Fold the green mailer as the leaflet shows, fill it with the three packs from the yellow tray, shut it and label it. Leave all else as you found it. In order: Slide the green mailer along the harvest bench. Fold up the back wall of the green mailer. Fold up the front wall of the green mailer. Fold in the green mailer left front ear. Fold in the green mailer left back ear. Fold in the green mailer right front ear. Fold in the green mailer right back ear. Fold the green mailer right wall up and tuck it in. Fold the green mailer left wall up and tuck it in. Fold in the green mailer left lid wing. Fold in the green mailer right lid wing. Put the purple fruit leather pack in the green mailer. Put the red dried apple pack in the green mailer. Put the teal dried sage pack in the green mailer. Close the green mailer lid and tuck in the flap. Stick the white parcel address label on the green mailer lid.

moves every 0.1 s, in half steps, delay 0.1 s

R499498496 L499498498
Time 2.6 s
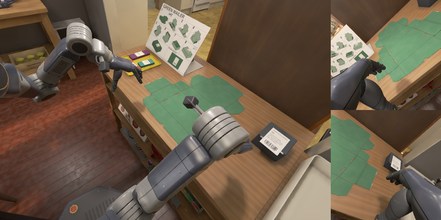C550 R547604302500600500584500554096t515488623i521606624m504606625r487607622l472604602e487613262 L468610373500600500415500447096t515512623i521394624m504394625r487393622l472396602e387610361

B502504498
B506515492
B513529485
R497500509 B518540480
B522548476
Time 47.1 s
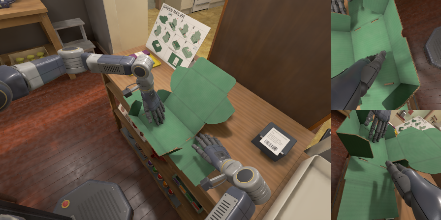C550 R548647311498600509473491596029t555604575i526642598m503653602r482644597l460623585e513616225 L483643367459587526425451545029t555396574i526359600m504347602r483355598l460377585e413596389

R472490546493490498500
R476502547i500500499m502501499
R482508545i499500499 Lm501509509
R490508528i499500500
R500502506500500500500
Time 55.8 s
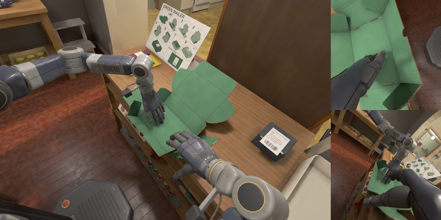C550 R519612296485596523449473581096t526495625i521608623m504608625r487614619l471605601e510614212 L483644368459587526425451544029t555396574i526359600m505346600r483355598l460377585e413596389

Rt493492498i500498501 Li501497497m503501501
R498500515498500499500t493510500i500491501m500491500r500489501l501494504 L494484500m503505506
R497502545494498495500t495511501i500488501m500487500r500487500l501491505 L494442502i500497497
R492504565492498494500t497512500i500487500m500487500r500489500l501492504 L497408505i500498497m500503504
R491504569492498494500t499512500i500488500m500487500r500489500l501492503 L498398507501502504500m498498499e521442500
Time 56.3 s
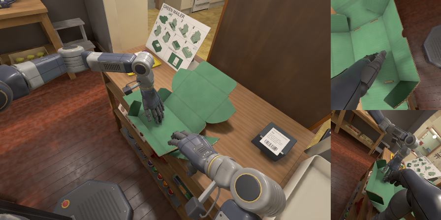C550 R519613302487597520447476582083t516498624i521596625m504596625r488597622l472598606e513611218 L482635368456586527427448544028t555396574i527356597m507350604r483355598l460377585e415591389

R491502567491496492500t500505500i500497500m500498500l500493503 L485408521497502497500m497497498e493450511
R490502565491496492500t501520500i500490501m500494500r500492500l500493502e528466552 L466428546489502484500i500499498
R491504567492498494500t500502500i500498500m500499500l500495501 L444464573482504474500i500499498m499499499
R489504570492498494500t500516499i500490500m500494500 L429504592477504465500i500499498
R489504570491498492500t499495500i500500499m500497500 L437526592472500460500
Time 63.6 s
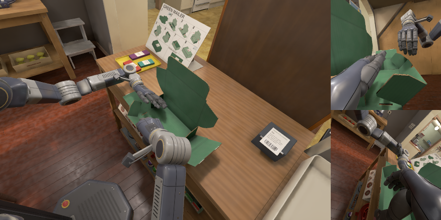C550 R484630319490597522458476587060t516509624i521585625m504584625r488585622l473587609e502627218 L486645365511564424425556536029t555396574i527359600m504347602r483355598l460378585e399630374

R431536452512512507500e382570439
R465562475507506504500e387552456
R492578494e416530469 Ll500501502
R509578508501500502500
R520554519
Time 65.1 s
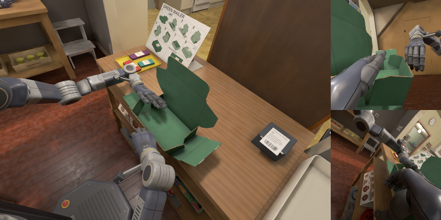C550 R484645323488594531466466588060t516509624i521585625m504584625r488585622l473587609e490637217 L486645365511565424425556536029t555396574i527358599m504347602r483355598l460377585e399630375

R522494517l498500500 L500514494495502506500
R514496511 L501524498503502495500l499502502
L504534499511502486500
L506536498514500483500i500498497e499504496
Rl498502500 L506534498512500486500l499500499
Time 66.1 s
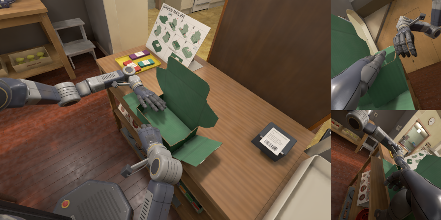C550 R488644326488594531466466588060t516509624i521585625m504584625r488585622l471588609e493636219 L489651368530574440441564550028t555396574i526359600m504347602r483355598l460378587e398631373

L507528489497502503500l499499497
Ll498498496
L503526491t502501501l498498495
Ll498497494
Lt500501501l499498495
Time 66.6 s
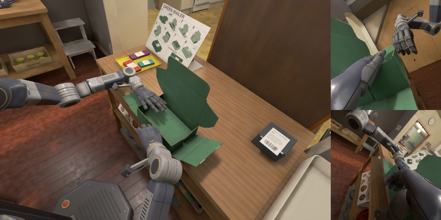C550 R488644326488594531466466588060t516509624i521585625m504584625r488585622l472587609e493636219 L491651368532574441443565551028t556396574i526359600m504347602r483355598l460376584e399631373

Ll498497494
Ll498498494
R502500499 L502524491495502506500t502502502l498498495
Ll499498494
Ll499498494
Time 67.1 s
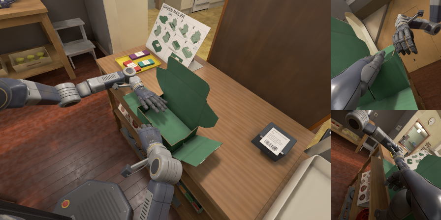C550 R488644326488594531466466588060t516509624i521585625m504584625r488585622l472587609e493636219 L491652368532574441443565551028t553395574i526359600m504347602r483355598l459373580e399631373

Ll499498495
L500524492l499499496
Ll499500497
R505496474 Ll499500497
R510486428502500501500 Ll499500497
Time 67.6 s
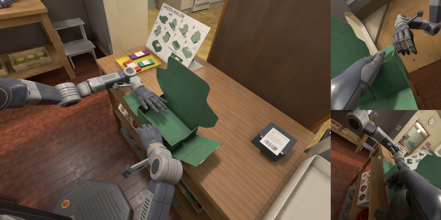C550 R489643321488594531466466588060t516509624i521585625m504584625r488585622l472587609e492636218 L491652368531574441443564551028t554396574i526359600m504347602r483355598l459371577e399631373

R529484402509500503500 Ll499500498
R559492403515500508500e440510445 Lt503501501l499500498
R580500410519498509500e457502461 Ll499500498
R589502413519498509500e473498473 Lt504502501l499500498
R589500413519498509500e488494481 Lt503502501l499500498
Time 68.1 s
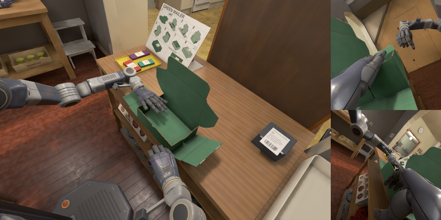C550 R504641299482588545468452582060t516509624i521585625m504584625r488585622l472587609e477638205 L491652367531574441443564551028t556396574i526359600m504347602r483355598l459372578e399631373

R588500411521500508500e503488482 Ll499500498
R589502413521500508500e516482483 Ll499500498
R588502416519498509500e531476486 Lt501502502l499500498
R590504450514498506500e554470501 Ll499500498
R594508508509500503500e577464521 Ll499500498
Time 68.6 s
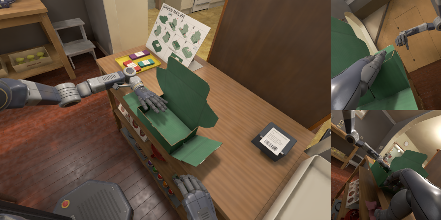C550 R529641278476576560472435571060t516509624i521585625m504584625r488585622l472587609e483633202 L491652367531574441443564551029t555396575i526359600m504347602r483355598l459372578e399631373

R587510554e585462540 Lt501501501l499500498
R572508575500500500500e577466550 Lt503501501l499500498
R552500576e562474548 Ll499500497
R528490567500500500500e543482539 Lt501501501l499500497
R506478555502498499500e524488526 Lt501501501l499500497
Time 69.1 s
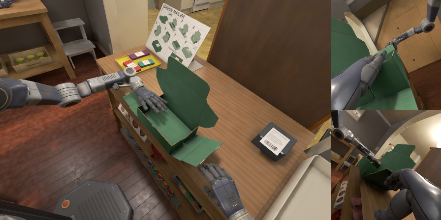C550 R546641294474574562472433569060t516509624i521585625m504584625r488585622l472587609e502625213 L491652367531574441443564551029t557396574i526359600m504347602r483355598l459372579e399631373

R488466543502496499500 Lt500501501l499500497
R476462538502494501500 Ll499500497
R470466540505492503500 Lt501501502l499499497
R467472545507488502500 Lt500501502l499499497
R467476545507488504500 Lt501501502l499499497
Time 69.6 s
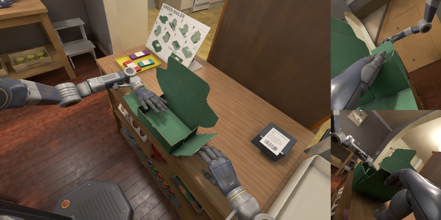C550 R540632306469571563468430564060t516509624i521585625m504584625r488585622l472587609e504624218 L491652367531574441443564551028t555396574i526359600m504347602r483355598l459372579e399631373

R468480547505488503500e513496521 Lt501501501l500499497
R468486547504488501500e515494523 Ll500500497
R467490550502486501500e513496530 Lt501501501
R465496550503486503500e513498536 Ll499500497
R466504548501486502500e510496535 Lt501502502l500502502
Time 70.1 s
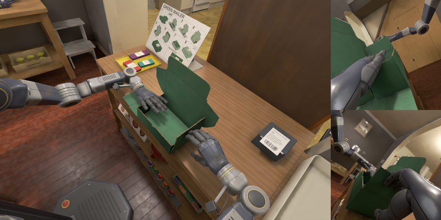C550 R530629319459568561462427557060t516509624i521584625m504584625r488585622l472587609e508623225 L491652367530574440442564551028t557396573i526359600m504347602r483355598l459372575e399631373

R467514545497488497500i501500500e512494532 Ll500503504
R469526543489490491500i501501500 Lt499501503l500503505
R473540535479496485500 Lt499501503l499503504
R480538523481498485500i501503500 Ll499502504
R490520509489500491500i500501500 Lt499501502l500502504
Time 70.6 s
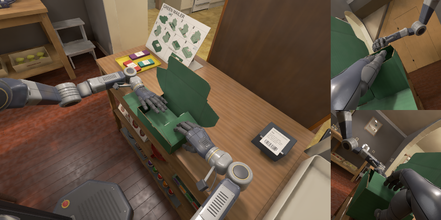C550 R523636328461578550453437561060t516509624i521584625m504584625r488585622l472587609e510622231 L490652367530574440443564551029t556396574i526359600m504347602r483355598l459375580e399631373

R499508502 Lt500502502l500502504
Rm500500501 Lt500501502
Ll500502503
Ll500502503
R499506504497500497500t499506500i500495500m499500500r500495500l500495500 Ll500502503
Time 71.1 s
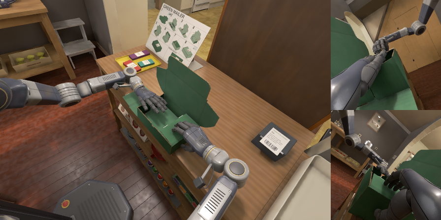C550 R523636328462579549452438562061t516509624i521585625m504585625r488585622l472587609e510622231 L491652367530574440443564551029t557397575i526359600m504347602r483355598l460376583e399631373

R501510512489500493500m499500500 Lt500501501l500502503
R501514512485500490500t500505500i499500500m499500500r500495500l500496500
R500514508484500488500t500504500i499501500m501500500r500495500l500496500 Lt499501501
R499516504486500488500t500506500i499495500m501498500r500499500l500499500 Lt500501501l500502503
R499516502485500486500 Lt499500501
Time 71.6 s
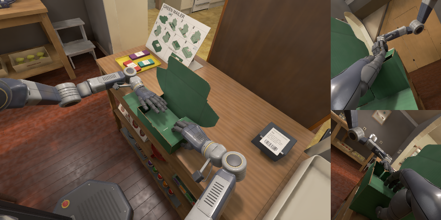C550 R523639330471587539446451569052t515517624i521582625m504585625r488579622l473580609e513618232 L491651367531574441443564551029t554396575i526358600m504347602r483355598l460377585e399631373

R498516501487500485500t500505500i500493500m500497500r500499500l500500499e511482495
R498516501487500485500m500497500l500498500 Ll500501501
R500516500487502485500t500504500i501495500 Lt501501501l500502502
R500516500489502484500r500499500 Lt502501501l500501501
R501516498491500484500t500505499i500494500m500497500l500497500 Ll500502502
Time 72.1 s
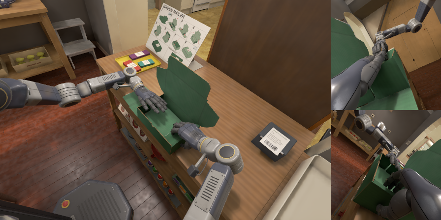C550 R523643329484594529441467573045t515520624i521578625m504581625r488578622l473578609e515614231 L491652367531575441443564551029t556396574i526358600m504347602r483355598l460377585e399631373

R501516496491500484500
R501516496491502484500t500504499i500494499m500497499r500499500l500497500 Lt500501501
R501514498492502486500t500504499i500494499m500497499l500498500 Lt501501501l499501501
R501514498494502487500t501505500r500499500l500498500 L498522494t500501502
R501514498494502485500t501506499m500498500r500499500 L498520494t500501502
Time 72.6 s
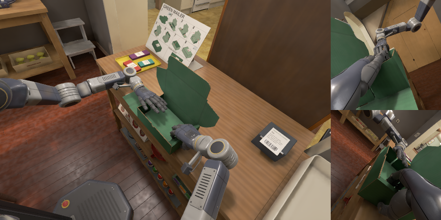C550 R524647328497597523438480576034t515526623i521574625m504577624r488577622l473574609e516613230 L491652367531575441443564551029t557397574i526358599m504347602r483355598l460378586e399631373

R503512497494502487500t501506499i500495500m500498500r500498500l500498500 L500516494
R503510497495502489500t500506499i500493499m500497500 L501512496t498500501
R501510496495502491500t500506499i500493499m500497500r500498500l500498500 L501510496
R501508496495502491500t500507499i500493499m500496500r500498500l500498500e505490494 L499508496
R501508496496500493500t500507498i500494499r500498499l500497500e505488496 L499504496
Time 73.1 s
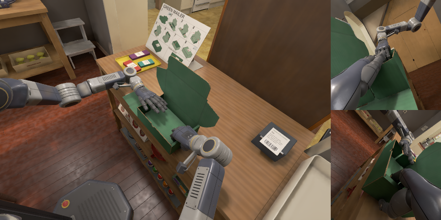C550 R525649327506598518438490578022t515533622i521568624m504573624r488575622l473572609e516611228 L491651367530574440443564551029t555396575i526358599m504347602r483355598l460378586e399632373

R501506496496500495500t500508498i500493499m500496500r500498499l500497500 L499502496
R501504498t501508498i499493499m500496500r500498500l500497500 L499500496l501500500
R501504498t501507498i499493499
R501502496t501509498i500494499m500496499l500497500
R501500496503500503500t501509497i500494498r500498500l500497500
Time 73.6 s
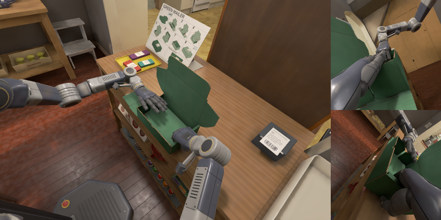C550 R526650326509598517438492578009t516540621i521561624m504567624r488572621l473568609e516610227 L491651367530574440442564550029t556397575i526358599m504347602r483355598l461378586e399632373

R503500495506498507500t501509497i500494498m500496499r500497500l500497500 Lt499500500l500499500
R502498493508498506500t501510497i500492498l500497500
R502498493508498506500t501510497i500491498m500497500r500497499 Lt499499499l499500500
R501498496506498507500t501511496i499488496m500497499r500497499 Lt500500499l499500499
R501498498506500505500t501513495i499487496m500496499l500498499 Ll499500499
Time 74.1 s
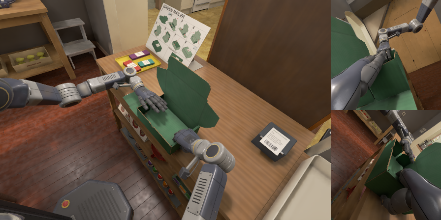C550 R526650325502597523437484576005t516542621i521561624m504563624r488568621l473565609e515613226 L491651367530574440442564550029t555396574i526358599m504347602r483355598l460377585e399632373

R499496498506500507500t501515494i499486495m500496499 Lt498499500l500500499
R499496498508498506500t501516493i500486495r500499500 Ll500500501
R499496498508498506500t502518492i500485495m500496499r500498500 Ll500501501
R499496498506500505500t502519491
Rt502521490i499484494m500495498l500499500 Lt500501500l500501500
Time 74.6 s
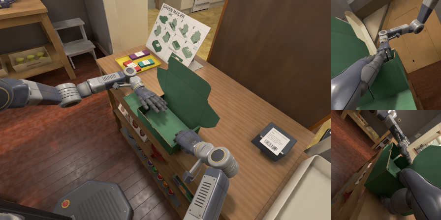C550 R526649325498596527437477574004t515541622i522559625m504561624r488565620l473565609e513615226 L491651367530574439442564550028t553395574i526358599m504347602r483355598l460378585e399632373

Rt502522489r500498500 Lt501501500l500500501
Lt501500500l500499500
Lt503501500l501501501
Lt501500500l501502502
Ri498484493r500498500 Lt499500500l501504504
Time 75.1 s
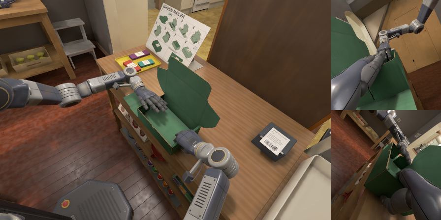C550 R527649325498596527437478575004t515541622i522559625m504561624r488564621l473566609e513615226 L491651367530574440442564550029t555396574i526358599m504347602r483355598l461378587e399632373

R496496499 Ll499499498
R494496500 Lt500499500
R496496501 Lt501500500l499496495
R496496501503500503500 Ll499497495
Lt498500500i500498497l499498495
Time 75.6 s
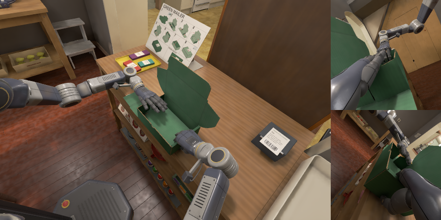C550 R526649325498596527437477574004t515541622i521559625m504561624r488563621l473566609e513615226 L491651367530574440442564551029t555396574i526358599m504347602r483355598l460379587e399632373

R498498501t502521491i500486494r500498500l501498500 Lt500500501
R499498502496500507500t501516494i500488496m500497499r500499500 Ll500499497
R501496504486502515500t500514495i499490496m500498499l501499500 Lt501500500l500498496
R501498504478502519500t500512495m500499499 Lt501500500l500499499
R499500504472500519500t501512496i499491497l499500500 Li501498497
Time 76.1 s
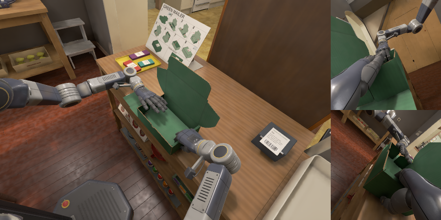C550 R526649326490598518439480577005t514540623i520559624m504561623r488562621l474565609e516612231 L491651367529574439442564550028t555396574i526359600m504347602r483355598l460376582e399632373

R497498503470500517500t502512496i500493497e523460549 Lt501501500l500501502
R496494501470500517500t502511496m500500501 Lt502501500
R496494499470498519500t502512496i500492498m500499501 Lt501500500l500501502
R496496499472498519500m500499500l499500500
R498496499483498513500i500491497m500498499
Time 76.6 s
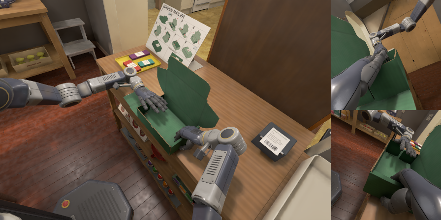C550 R525648325473596490440492580005t514540623i521559625m504561624r488562621l473565609e520603244 L491651367529574439442564550029t558397574i527359600m504347602r483355598l460377584e399632373

R498498499493500506500i500490496 Lt498500501l500501501
R498500499t503512496 Lt497499501l500499500
Rl500499500 Ll500499500
Ri499491497 Lt497499500l500501501
Lt501501500l500502502
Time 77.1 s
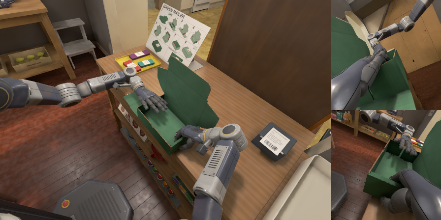C550 R525648325472595488441493580005t513540623i521559625m504561624r488562621l472565609e520603246 L491651367529574439442564550028t554395574i527359600m504347602r483355598l460377585e399631373

Lt501501500
R497500497
Lt502501500
Lt503501500
hold
